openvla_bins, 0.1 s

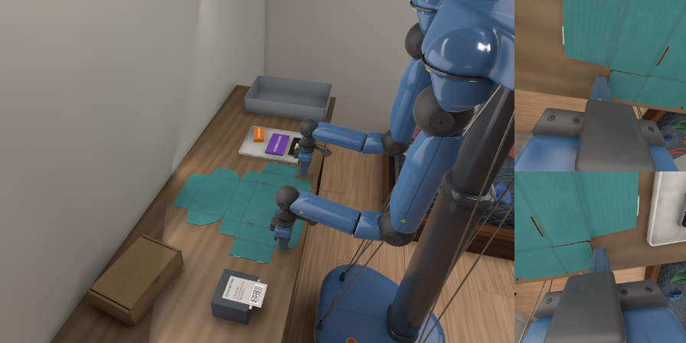R 198 6 1557, -1 78 63, 26 -60 75, 0. L 88 253 1246, -1 78 63, 26 -60 75, 0. Base. Camera 1004, 1 -78 -63

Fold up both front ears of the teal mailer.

128 132 131 128 128 128 1 127 132 131 128 128 128 0 128 128 128
